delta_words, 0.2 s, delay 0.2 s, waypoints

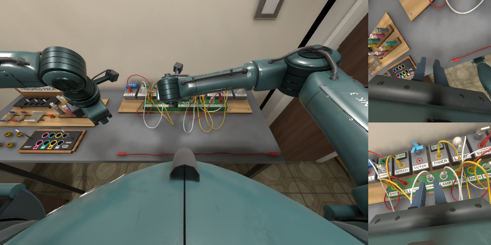R -37 368 426, 0 71 70, 100 0 0, 19. L -269 326 276, -24 94 25, 65 34 -68, 19. Base. Head 0 52. Camera 475, 0 79 62, 100 0 0

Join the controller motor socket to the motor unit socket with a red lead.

R right 21 up 19 near 29 tipnear 5 ccw 5 tipright 5 L up 1 B500500500
